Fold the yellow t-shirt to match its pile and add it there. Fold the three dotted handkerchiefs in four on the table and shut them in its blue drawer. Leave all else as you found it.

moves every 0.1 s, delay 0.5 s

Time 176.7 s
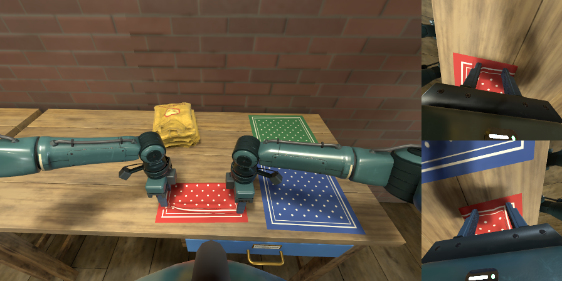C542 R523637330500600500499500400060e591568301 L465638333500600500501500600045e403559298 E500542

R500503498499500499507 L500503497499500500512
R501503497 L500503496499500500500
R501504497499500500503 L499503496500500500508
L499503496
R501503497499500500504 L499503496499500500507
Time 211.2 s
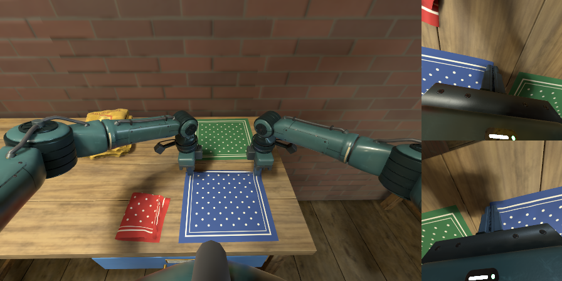C542 R541637357500600501501501400002e591567301 L483638357500600500499500600002e429560309 E500542

R500486488503500500500 L499486487503500500500
R500486487503500500500 L500486487503500500500
R500486486503500500500 L500486486503500500500
R500486486503500500500 L500486486503500500500
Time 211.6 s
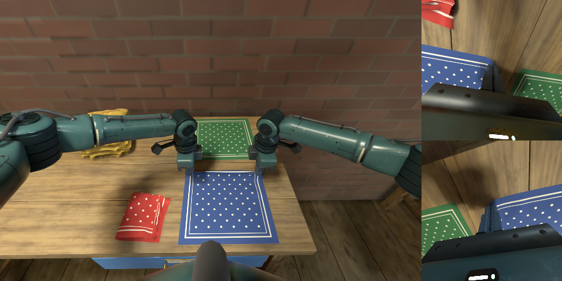C542 R542631352500600506501506400002e597565299 L483632352500600506499494600002e423555308 E500542

R500485486504500500500 L500485486504500500500
R500485485504500500500 L500485485504500500500
R500485485503500500500 L500485484503500500500
R501486485503500500500 L500485484503500501500
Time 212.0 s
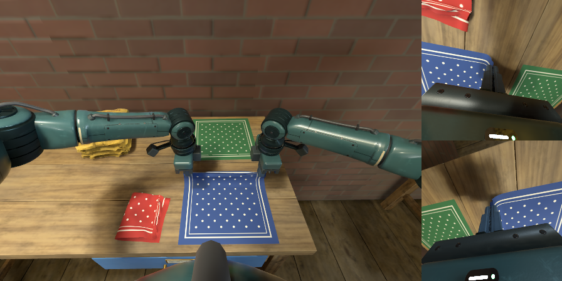C542 R541624347500599511501511401002e602562296 L483625347500599511499489599002e417551307 E500542

R500487485503500500500 L500487484503500501500
R500487484503500500500 L500488484503500500500e495491498
R500490484503500500500 L500490483503500500500e495491498
R500494484504500500500 L500493483503500500500e495494498
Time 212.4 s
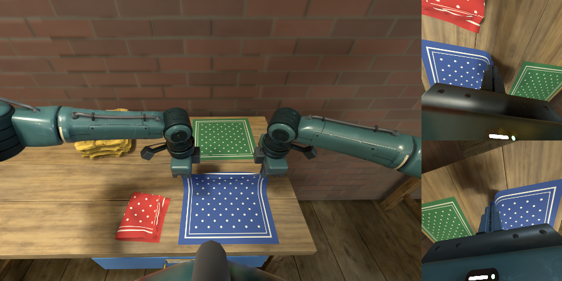C542 R541618340500599517501517401002e607560293 L483618340500599517499483599002e413547305 E500542

R500499484504500500500 L500499484503500500500
R500504484503500500500 L500504484504500500500
R500508484503500500500 L500508483504500500500
R500510484503500500500 L500511483503500500500
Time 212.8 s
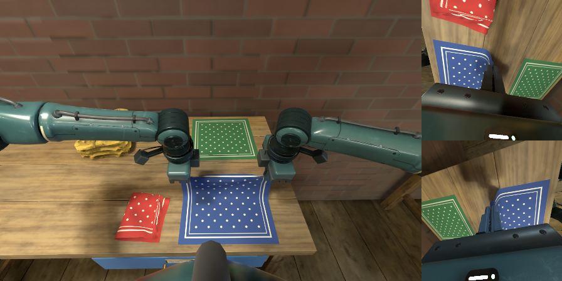C542 R542612333500598522501522402002e611558290 L483612333500598522499478598002e411543305 E500542

R500512484503500500500e504505494 L500513484503500500500
R500513484504500500500e504504494 L500514484503500500500
R500514484504500500500 L500514484503500500500
R500514485503500500500 L500514485504500500500
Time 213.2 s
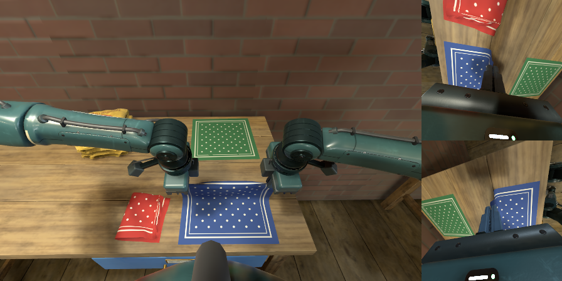C542 R542612326500596527501527404002e614559287 L483612325500596528499472596002e410544304 E500542

R500514486503500500500 L500514485504500500500
R500514486504500500500 L500514485503500500500
R500513486504500500500 L500514486503500500500
R500513486503500500500 L500513487504500500500
